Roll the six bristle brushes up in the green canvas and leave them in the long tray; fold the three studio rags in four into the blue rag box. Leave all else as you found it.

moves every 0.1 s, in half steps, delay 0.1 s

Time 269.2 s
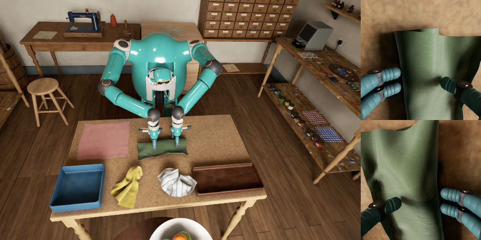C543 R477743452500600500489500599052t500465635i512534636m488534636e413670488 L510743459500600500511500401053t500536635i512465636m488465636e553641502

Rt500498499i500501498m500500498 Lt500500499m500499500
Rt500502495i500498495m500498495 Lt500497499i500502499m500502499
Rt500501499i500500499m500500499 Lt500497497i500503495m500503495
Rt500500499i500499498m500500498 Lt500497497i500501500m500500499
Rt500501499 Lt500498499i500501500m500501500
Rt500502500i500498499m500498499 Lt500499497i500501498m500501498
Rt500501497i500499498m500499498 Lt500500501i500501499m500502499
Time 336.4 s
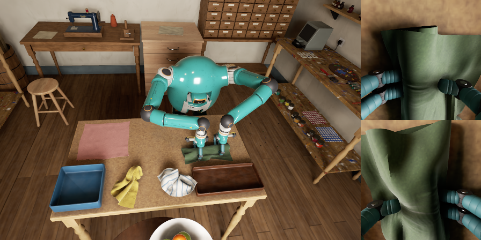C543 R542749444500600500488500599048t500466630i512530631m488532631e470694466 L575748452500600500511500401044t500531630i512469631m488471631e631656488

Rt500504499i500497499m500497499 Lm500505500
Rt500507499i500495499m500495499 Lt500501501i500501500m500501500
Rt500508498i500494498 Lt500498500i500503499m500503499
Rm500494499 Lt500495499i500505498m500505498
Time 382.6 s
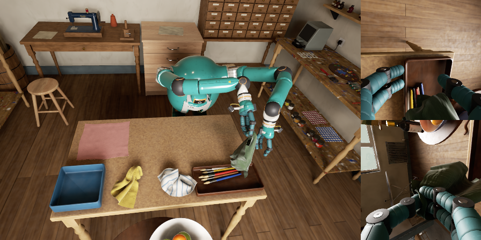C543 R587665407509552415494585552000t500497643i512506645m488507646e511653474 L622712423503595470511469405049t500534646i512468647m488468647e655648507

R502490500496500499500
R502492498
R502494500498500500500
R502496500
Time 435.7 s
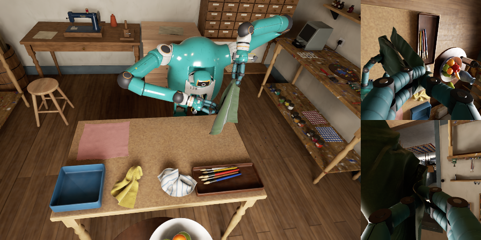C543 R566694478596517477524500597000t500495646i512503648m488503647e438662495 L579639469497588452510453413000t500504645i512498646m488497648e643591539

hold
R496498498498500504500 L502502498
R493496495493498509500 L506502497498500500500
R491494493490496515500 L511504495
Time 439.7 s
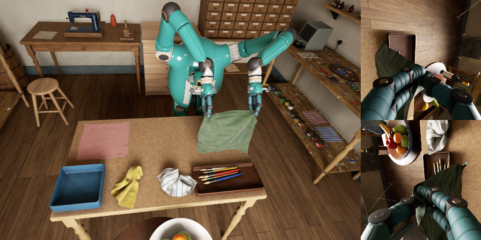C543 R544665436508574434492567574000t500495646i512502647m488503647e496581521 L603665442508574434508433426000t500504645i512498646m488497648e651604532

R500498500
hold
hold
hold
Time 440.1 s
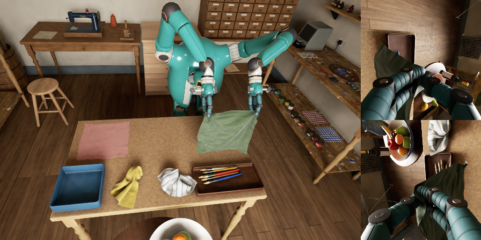C543 R544665435508574433492567574000t500495646i512502647m488503647e496581521 L603665442508574433509433427000t500504645i512498646m488497648e651604532

hold
hold
hold
hold
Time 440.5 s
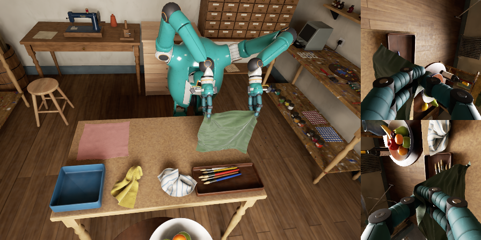C543 R544665435508574433492567574000t500495646i512502647m488503647e496581521 L603665442508574433509433426000t500504645i512498646m488497648e651604532

hold
hold
hold
hold
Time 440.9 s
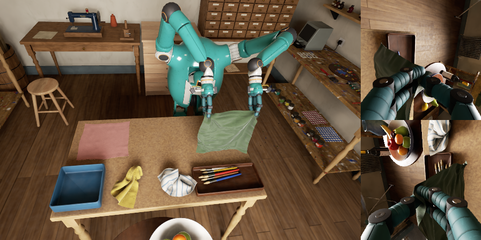C543 R544665435508574433492567574000t500495646i512502647m488503647e496581521 L603665442508574433509433426000t500504645i512498646m488497648e651604532

hold
hold
hold
hold
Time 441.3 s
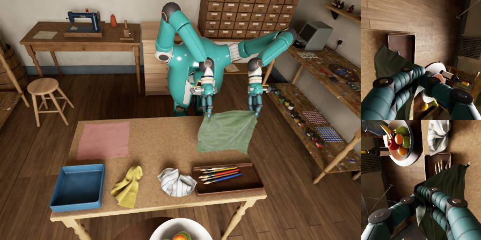C543 R544665435508574433492567574000t500495646i512502647m488503647e496581521 L603665442508574433509433426000t500504645i512498646m488497648e651604532

R499504490 L501504490
R499508478502500502500e487516472 L505508478502500500500
R498512469504500502500e477526457 L508512471504500501500
R496514465504500501500e474530452 L508510467504500501500
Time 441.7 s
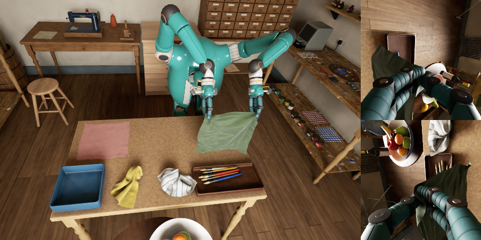C543 R544666431507575434492566575000t500495646i512502647m488503647e493584516 L604666438507575434509434426000t500504645i512498646m488497648e650605529

R498518466506500501500e474536452 L508516467506500501500e498510486
R500514468506500501500e477536457 L508512469504500501500e488508480
R499510476504500501500e482528467 L505510476504500501500e488504486
R498522484506500501500e488528470 L504522484506500501500
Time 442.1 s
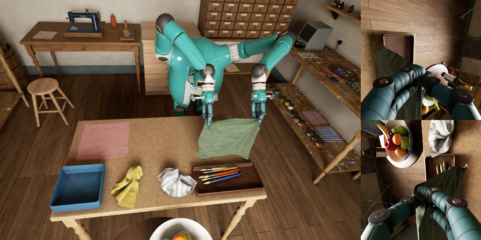C543 R544669425507577437492563577000t500495646i512502647m488503647e489590508 L606669432507577437509436424000t500504645i512498646m488497648e648606526

R499522494506500501500e488520480 L503522494506500501500
R499526504506500501500e490518483 L501524504506500501500
R498526514506500501500e490514487 L500526514506500501500
R497534522508500501500e492514487 L497534522508500501500
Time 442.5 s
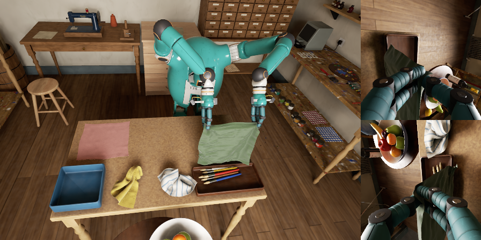C543 R543676425506581441492559580000t500495646i512502647m488503647e486596502 L606675432506580441509441420000t500504645i512498646m488497648e647609523

R497534526508500501500 L497534526508500501500
R496536530508500501500 L496536530510500501500
R496542534510500501500e493510491 L498542532510500501500
R495542536510500501500e488516486 L497542536510500501500
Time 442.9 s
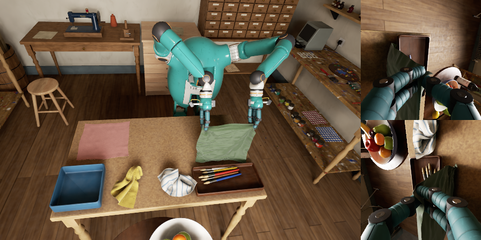C543 R543684432506584447491554584000t500495646i512502647m488503647e485598501 L605683439506584446510446416000t500504645i512498646m488497648e649610523

R495540536510500501500e489514489 L495542536510500501500
R495538536508500501500e497508494 L493538535510500499500
R495540536510500501500 L495540536510500501500
R496538534510500501500 L496540534510500501500
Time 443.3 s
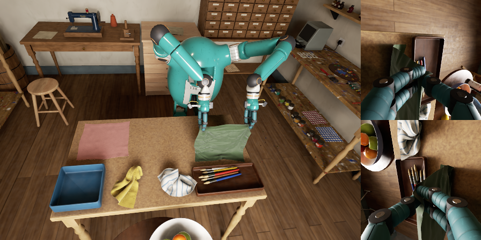C543 R542692439505587452491549587000t500495646i512502647m488503647e484599499 L604691446506587452510452413000t500504645i512498646m488497648e650611523

R496534532508500501500 L496536532508500501500
R496534532508500501500 L496534532508500501500
R494536531510500501500 L496534532510500501500
R494536531510500501500 L496534532510500501500
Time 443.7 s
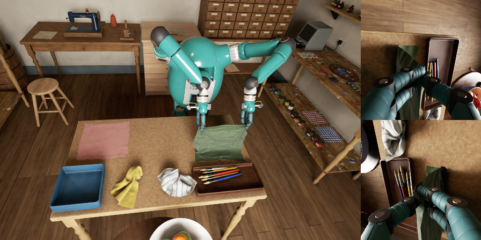C543 R541699446505590457490543590000t500494646i512502647m488503647e484601498 L603699453505590457511457410000t500504645i512498646m488497648e651613523

R496534532508500501500 L496536532508500501500e500504498
R496534534508500501500 L496534532508500501500
R496534534508500501500 L496534534508502501500
R496536534508500501500 L495536536510500501500
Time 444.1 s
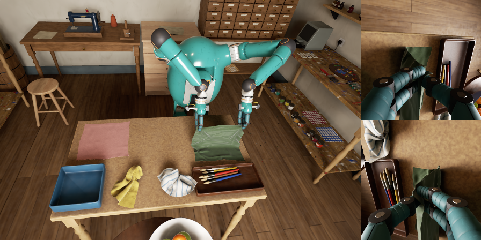C543 R540707453505593463490537592000t500494646i512502647m488503647e484603497 L603706460504593463511463408000t500504645i512498646m488497648e651615522

R496532534508500501500 L496534534508500501500
R496532534508500501500 L496532534508500501500
R495534536508500501500 L495534536508500501500
R495532536508500501500 L496532534508500501500
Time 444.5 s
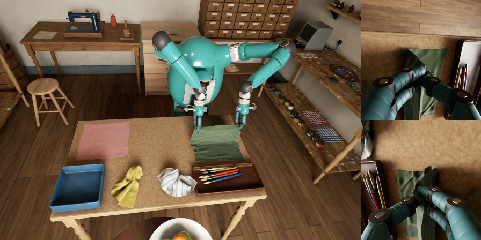C543 R539714461504595468490532594000t500494646i512502647m488503647e486605495 L602714468504595469511469406000t500504645i512498646m488497648e652618521

R496530534510500501500 L496532534510500501500e497506494
R496530532510500501500 L496530534510500501500
R496530534508500501500e515508494 L496530534508500501500
R496530534508500501500 L496530534508500501500
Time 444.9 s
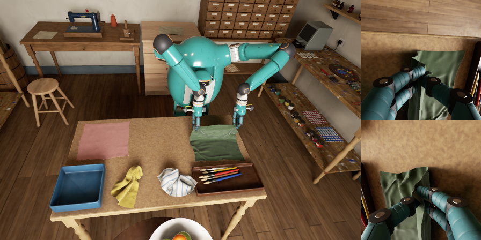C543 R539721468503597475490525596000t500494646i512502647m488503647e487608493 L601721475503597475511475404000t500504645i512498646m488497648e652619520

R496528534508500503500 L496530534508500501500
R496526534508500501500 L496526534508500501500
R495530536510500501500 L495530538510500501500
R495532538510500501500 L495530538510500501500e495512491
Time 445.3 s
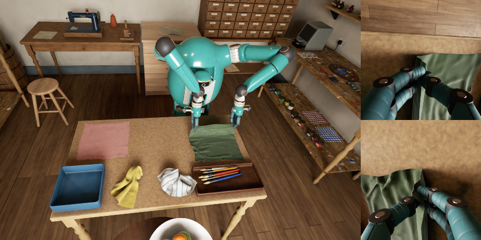C543 R538728476503598481489519598000t500494646i512502647m488503647e490610492 L600727483502598481511481403000t500504645i512498646m488497648e653623518

R495530538508500501500 L495532538510500501500e495512491
R495530538508500501500 L495530538510500501500e497514492
R495528536510500501500 L495528536510500501500e499516492
R494528533510500501500 L496528534508500501500e499518492
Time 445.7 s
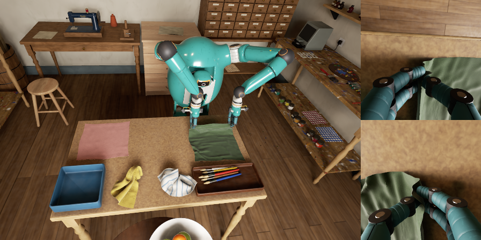C543 R537735486502599488489512599000t500494646i512502647m488503647e492615489 L599734492501599489512489401000t500504645i512498646m488497648e652627516

R496522530508500501500 L496524530508500501500e499516492
R496522528508500501500 L496522530508500501500e499514492
R497518524 L497518524506502501500
R498512518504500501500 L498512516
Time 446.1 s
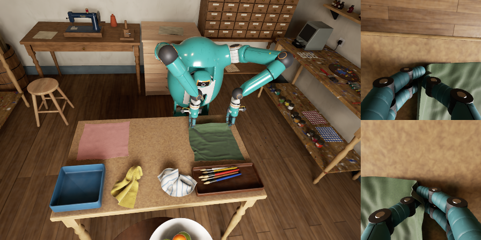C543 R536740491501600493489507599000t500494646i512502647m488503647e494619488 L598739499501600494511494401000t500504645i512498646m488497648e652630514

L499506510502500500500
R500502502 L499502504
R500500500
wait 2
R500506502502500500500 L500506502502500500500
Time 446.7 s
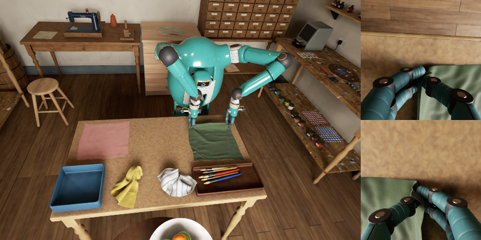C543 R536740493501600495489506599000t500494646i512502647m488503647e494620487 L598740500501600494511494401000t500504645i512498646m488497648e652631514

R499512506504500501500 L499512506504500501500
R499514508504500501500 L499516508504500501500
R499512508504500501500t500523487i500482490 L499512508504500501500m500519490
R499508508504500501500t500516491i500488493m500489494 L499508508504500501500t500486492i500510494m500512493
